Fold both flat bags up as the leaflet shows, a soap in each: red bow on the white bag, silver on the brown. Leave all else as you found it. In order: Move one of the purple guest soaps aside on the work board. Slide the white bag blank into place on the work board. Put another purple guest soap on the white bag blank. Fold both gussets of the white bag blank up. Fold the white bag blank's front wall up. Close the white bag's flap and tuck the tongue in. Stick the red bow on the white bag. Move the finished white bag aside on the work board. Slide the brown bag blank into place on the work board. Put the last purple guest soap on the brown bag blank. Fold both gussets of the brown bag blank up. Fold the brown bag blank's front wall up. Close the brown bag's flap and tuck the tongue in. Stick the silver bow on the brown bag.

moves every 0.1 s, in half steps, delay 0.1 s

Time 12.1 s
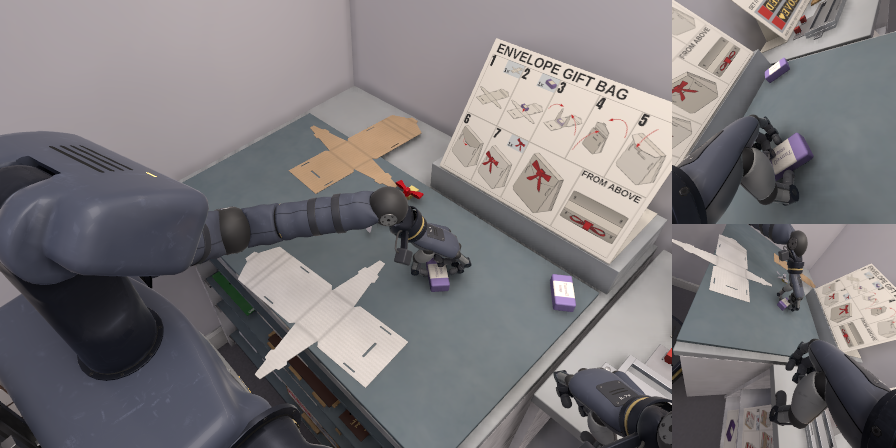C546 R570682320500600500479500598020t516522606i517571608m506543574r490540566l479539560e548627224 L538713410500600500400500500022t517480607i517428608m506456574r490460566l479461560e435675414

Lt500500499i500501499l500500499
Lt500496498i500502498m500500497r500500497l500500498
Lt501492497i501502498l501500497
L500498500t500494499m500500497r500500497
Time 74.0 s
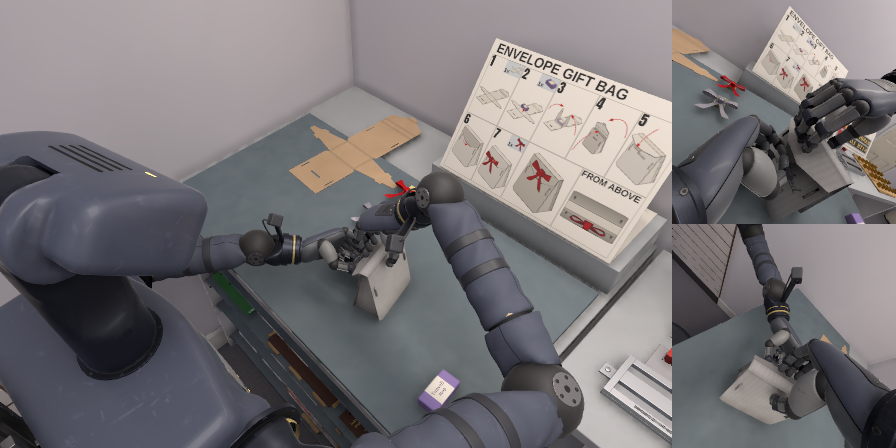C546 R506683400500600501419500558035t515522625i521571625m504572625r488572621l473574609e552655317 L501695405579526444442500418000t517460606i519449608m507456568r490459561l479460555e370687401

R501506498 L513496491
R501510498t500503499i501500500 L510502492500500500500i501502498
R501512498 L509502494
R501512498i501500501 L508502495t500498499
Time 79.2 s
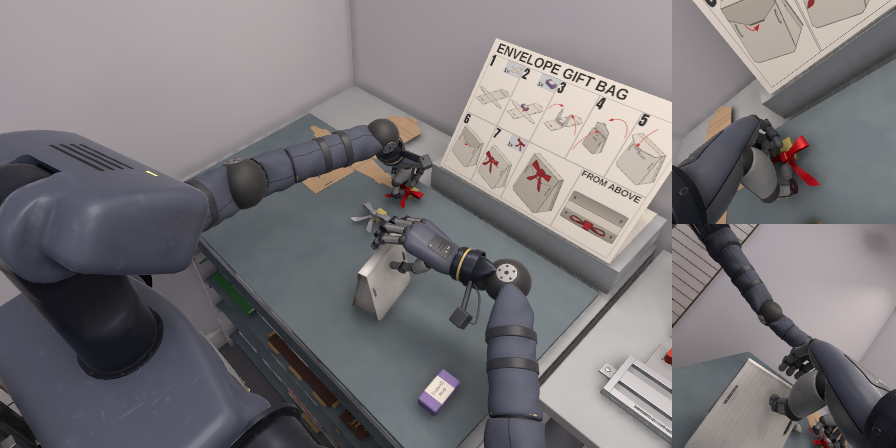C546 R510680399439567543445426538038t515520624i521573625m504573625r487574622l472576609e543683296 L527711472490599491435486426012t517472606i517433608m506456574r490460566l478461559e445652421

Li501505500
Lt501498500i501505500
Lt500497500i500505500
Lt500500501i500505500
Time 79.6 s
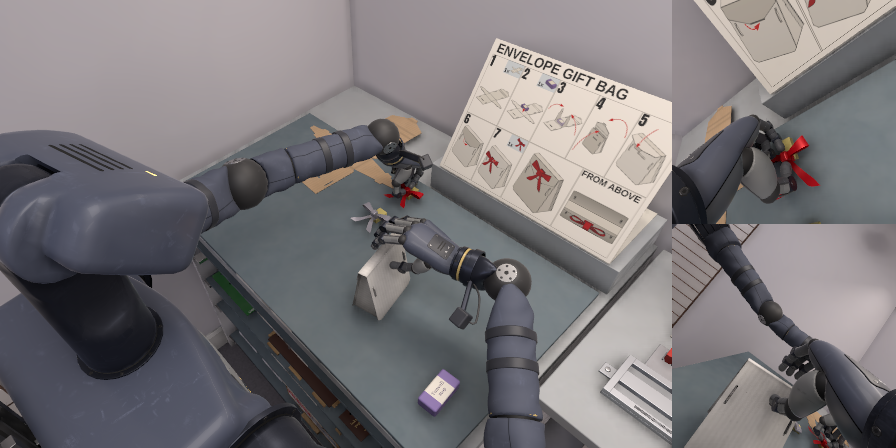C546 R510680399439567543445426538038t515520624i521573625m504573625r487574622l472576609e543683296 L527711472490599491435486426007t517470606i518439608m506456574r490460566l478461559e445652421

Lt500502500i500505500
Lt500499499i500501499
Lt501496498i501503498m500500499r500500499
Lt501493498i501504497m500500497r500500497l501500497
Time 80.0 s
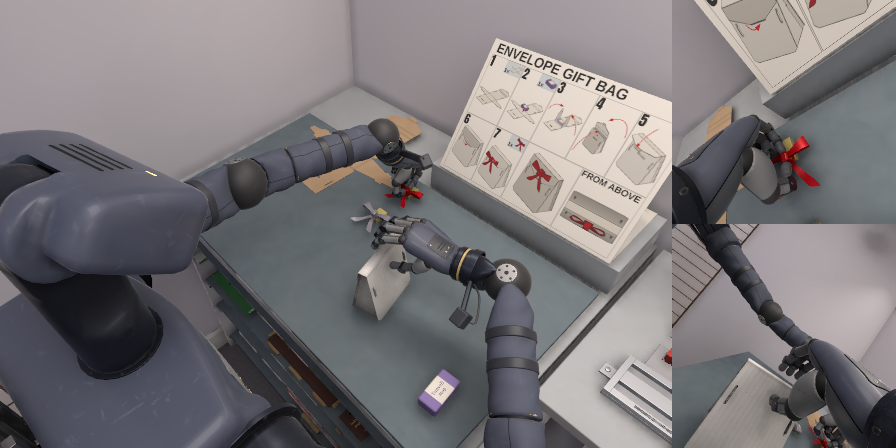C546 R510680399439567543445425538038t515520624i521573625m504573625r487574622l472576609e543683296 L527711473490599491435486426006t517470606i518442608m506457574r490460566l478461559e445652421

L499496497i501506497
L499478494t500494498i501507496m500500497r500500497
L495458490501502498500i501508496m500500497r500500497l501499497
L486454477503510485500m500500497
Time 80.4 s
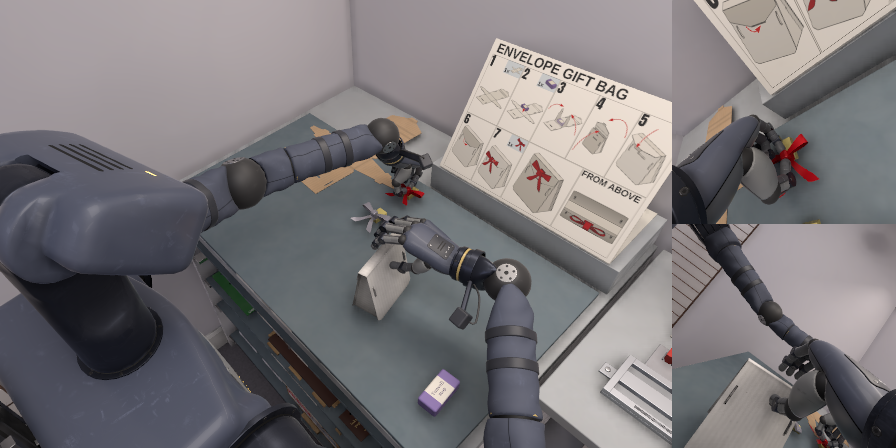C546 R510680399439567543445425538038t515520624i521573625m504573625r487574622l472576609e543683296 L527708472490599491435486426003t518467606i518442608m506456570r490460562l479461556e442651423

L478466464502520471500m500500497r500500497l500499498e393526541
L470474454502526461500m500500497r500499497l500500498e379536534
L466478442500530455500e371540519
L463478431501534451500m500500497r500499498l500499498e370540507
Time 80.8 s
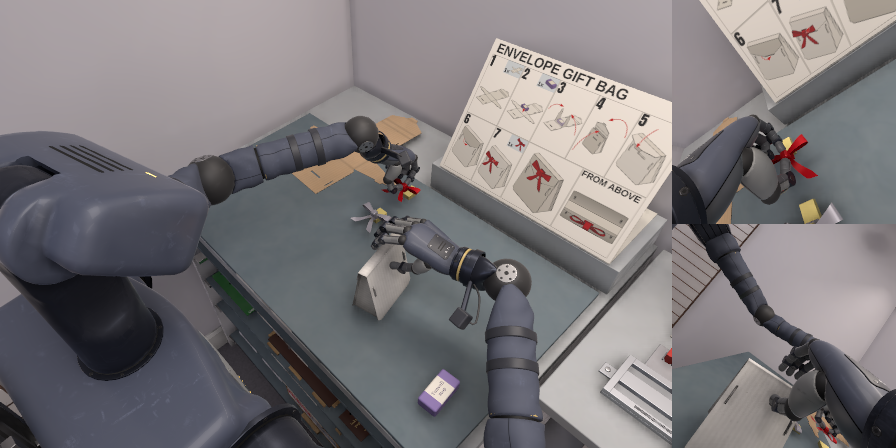C546 R510680399439567543445425538038t515520624i521573625m504573625r487574622l472576609e543683296 L523701464511599493423504436002t518466605i518442608m507456566r490459559l479460553e418658429

L461478427500536448500e375536495
L462480430501536446500e389528488
L465482432502534449500t499497499m500499498r499499499l500499499e404516486
R500500500 L467484436501532453500e422512485
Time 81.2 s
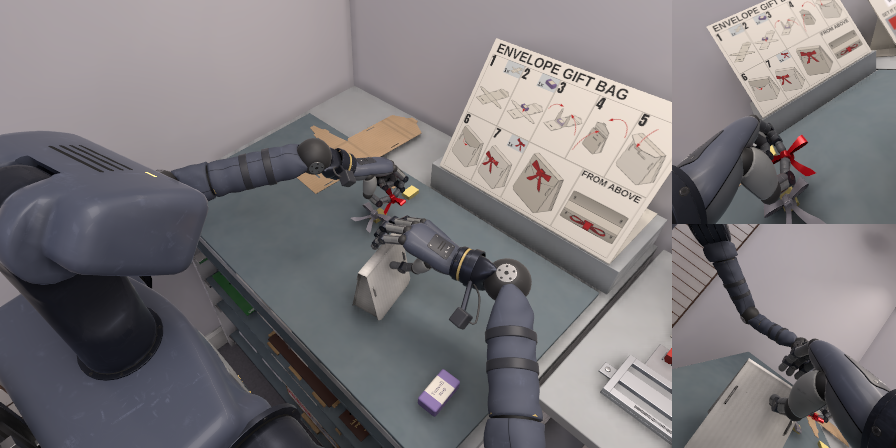C546 R510680399439567543445425538038t515520624i521573625m504573625r487574622l472576609e543683296 L516696448544589488416535458001t518466605i518443608m507456564r490459557l479459552e394664428

L472486444501528458500e441530474
L475488453500524462500r500499499e461562453
L475488453500524462500e478594431
L472488444502528456500e494612410
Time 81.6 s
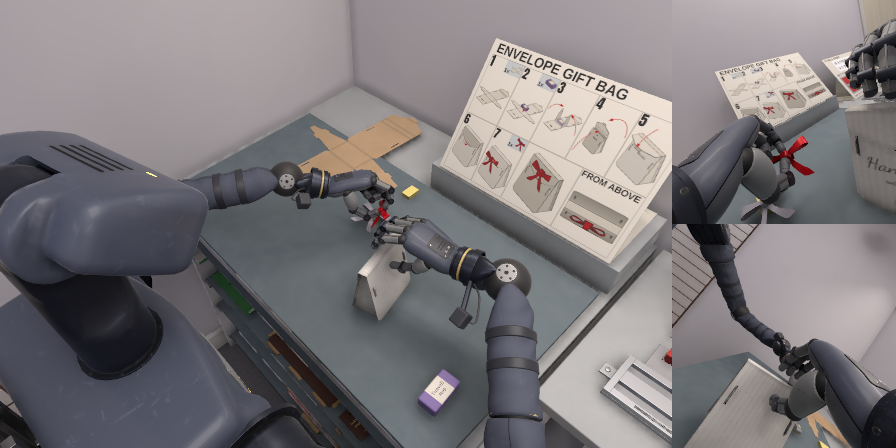C546 R510680399439567543445425538038t515520624i521573625m504573625r487574622l472576609e543683296 L511692436564574478423559474001t518466605i518443608m507455562r490457556l478458551e385675419

L468486439502532449500
L465484437501534446500
L466486435501536446500
L468486435504536446500t500496499i502508496
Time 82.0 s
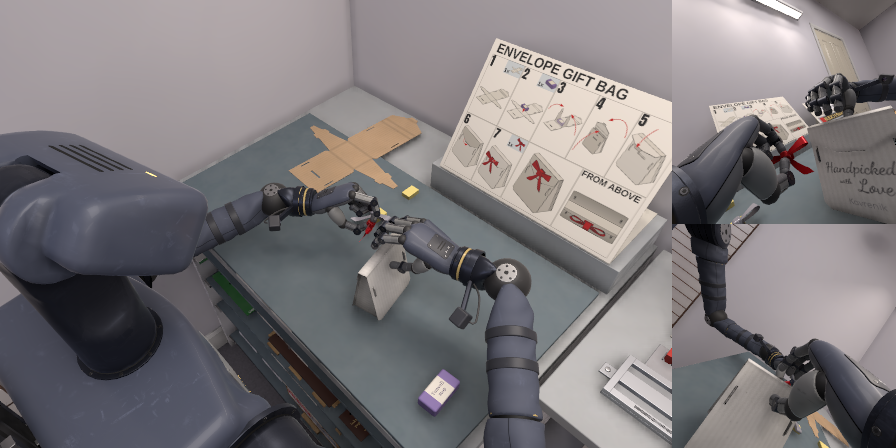C546 R510680399439567543445425538038t515520624i521573625m504573625r487574622l472576609e543683296 L504688422579548462445583492001t518466605i518443608m507455562r490457556l478458551e387694400

L471486438502532449500
L478488450501526458500e532522468
L483492463501520469500
L493496481501512484500
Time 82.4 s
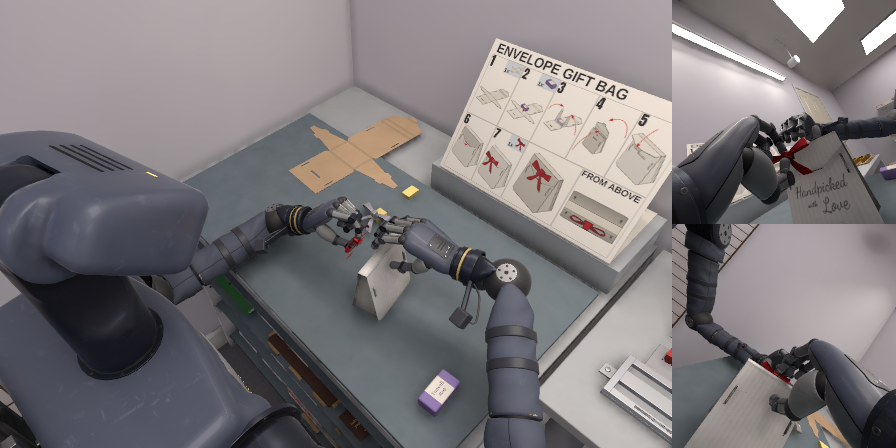C546 R510680399439567543445426538038t515520624i521573625m504573625r487574622l472576609e543683296 L499684411581525447472596502001t518466606i520444608m507455562r490457556l478458551e393700392

L499500494
hold
hold
R501500498500502500500 L525502480
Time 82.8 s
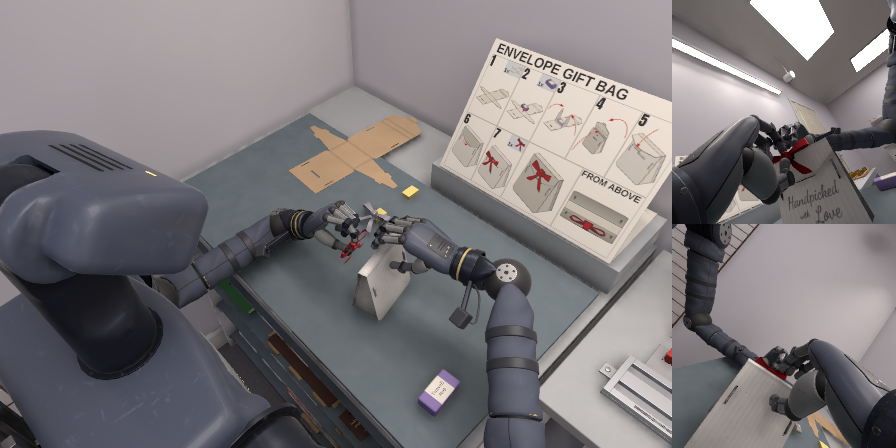C546 R510680399439567543445426538038t515520624i521573625m504573625r487574622l472576609e543683296 L498684408580519443479598503001t518466606i520445608m507455562r490457556l478458551e395700392

R505500496500504500500 L548502466
L548502466
L534504477
L525504483
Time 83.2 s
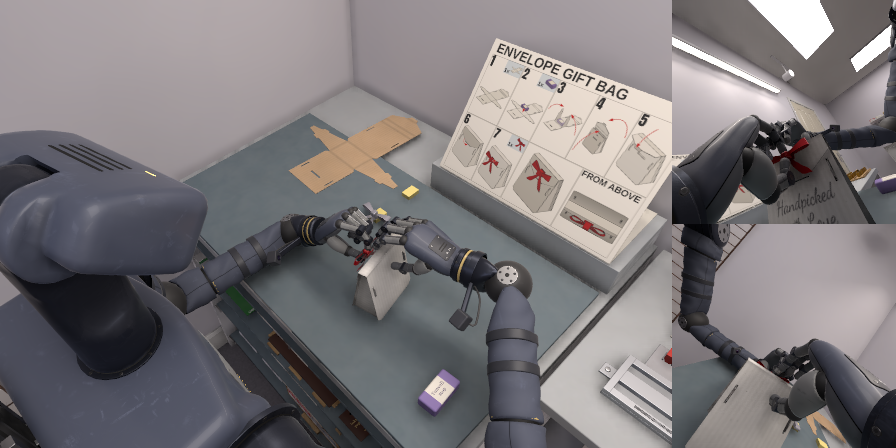C546 R511680398440567544446425539038t515520624i521572625m504573625r487574622l472576609e543683295 L506684402580519443479598503001t518466606i520445608m507455562r490457556l478458551e401702389

L522504484
Ri501507501 L517502485
Ri501511502 L509500489
Ri501513503 L496498500
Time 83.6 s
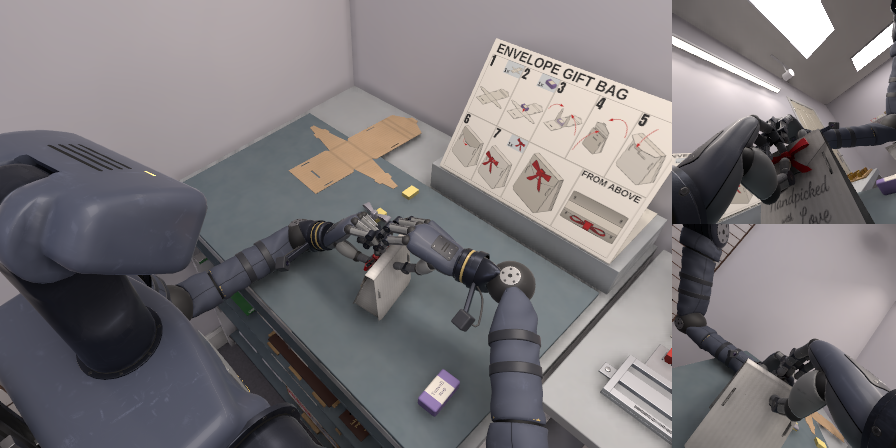C546 R512680398440567545446425539034t515520624i520564623m504573625r487574622l472576609e543683294 L509685401580519443479598503000t518466606i520445608m507455562r490457556l478458551e402702388

Ri501515503 L485496509e484496511
Ri501515502 L476494515e479494515
Ri501513501 L475496517
Ri500508501 L481496511
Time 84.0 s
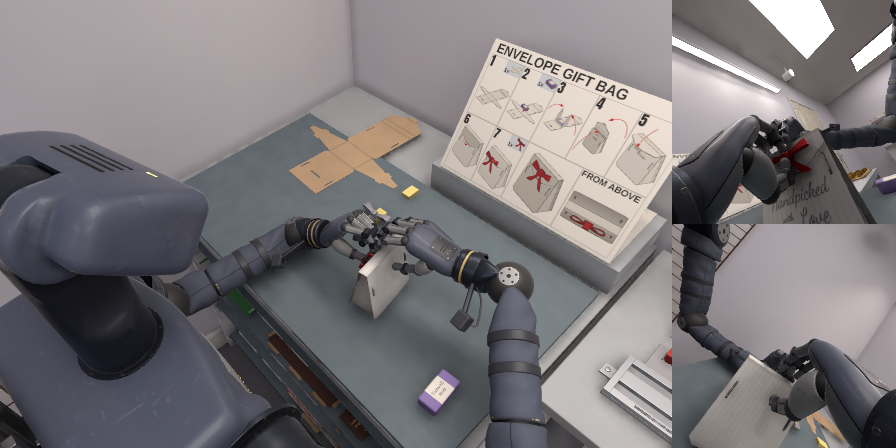C546 R511680398440567544446425539039t515520624i521574625m504573625r487574622l472576609e543683295 L506684403580519443479598503000t518466606i520445608m507455562r490457556l478458551e400702390

Ri500497500
Ri499492499
hold
L499502502500502500500t500497499i500505496
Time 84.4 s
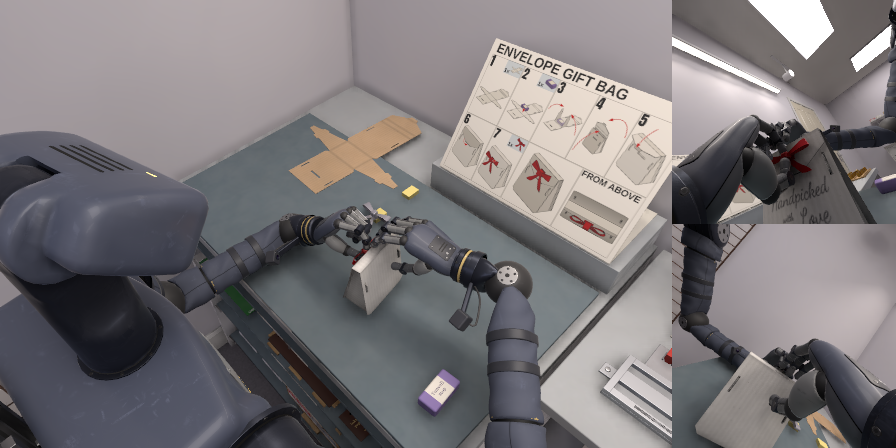C546 R511680398440567544446425539039t515520624i521575625m504573625r487574622l472576609e543683295 L503684404580519443479598503000t518466606i520445608m507455562r490457556l478458551e398701390

Ri500499500 L487506509500506500500t500499500i500502499
L479510515500512500500t500501500i500499500
L482508512t500503500i500498500
Lt500504501i500497499
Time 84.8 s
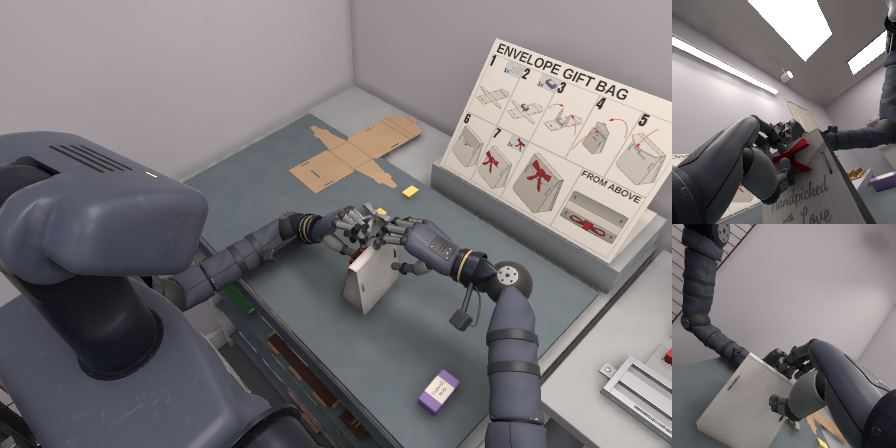C546 R511680398440567544446426539039t515520624i521574625m504573625r487574622l472576609e543683295 L501685406577519439479598504001t518466606i519444609m507455562r490457556l478458551e398700392

Lt500505501i500496499
Lt499509501i499489500m500501505r500500503l500501504
L499502502t499509500m500501506r500501504l500501503
L495504504t499509501i498493500m500499507r500502507l501502506
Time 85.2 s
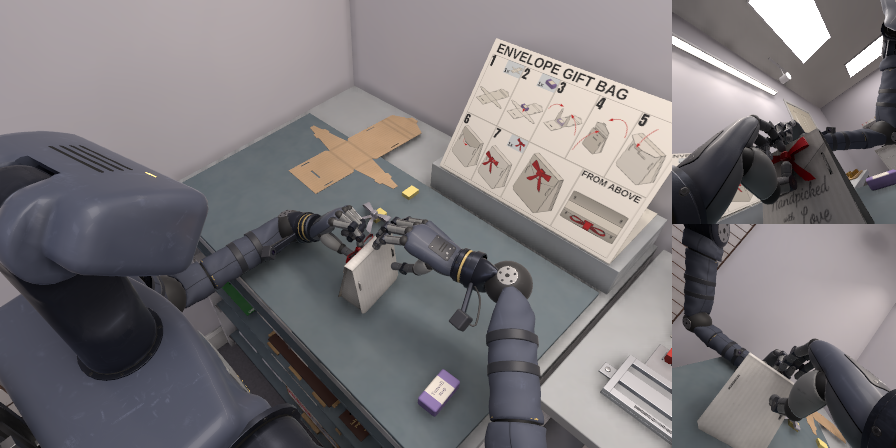C546 R511680398440567544446426539039t515520624i521574625m504573625r487574622l472576609e543683295 L500686406576519438479598504013t517475607i519435608m507456565r490457558l478459553e398700393

L490500508t499506500m500500506r500501504l500501503
L482494512m500500505r500499503l500500503
L474490519t500499499r500500502l500500502
L470488524t501494499m500500502r500500502
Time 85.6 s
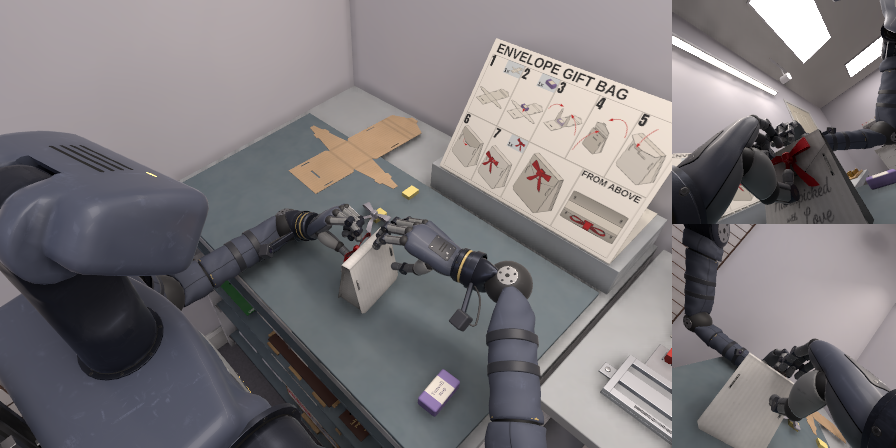C546 R511680398440567544446426539039t515520624i521574625m504573625r487574622l472576609e543683295 L497685408576519438479598504023t516482607i517431608m507456573r490458563l478460557e396700393

L479490518t501494499
L491496506t500496500r500501501l501500501
hold
Lr500501501
